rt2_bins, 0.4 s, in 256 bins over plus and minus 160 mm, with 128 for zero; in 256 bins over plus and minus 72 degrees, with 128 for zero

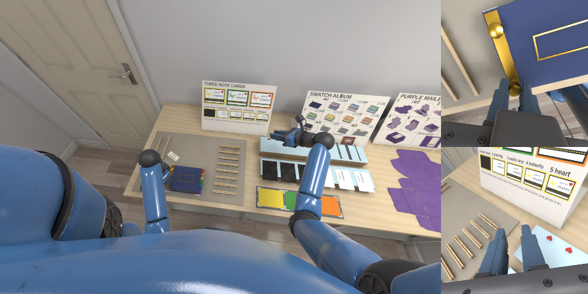R 630 -151 197, 46 67 -58, 78 -62 -10, 22. L 332 332 81, 0 0 -100, -39 -92 0, 19. Base. Head 11 57. Camera 99 14 843, 53 11 -84, 20 -98 0

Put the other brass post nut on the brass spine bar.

0 128 128 128 128 128 128 194 128 129 128 128 128 207 255 128 128 128 128 128
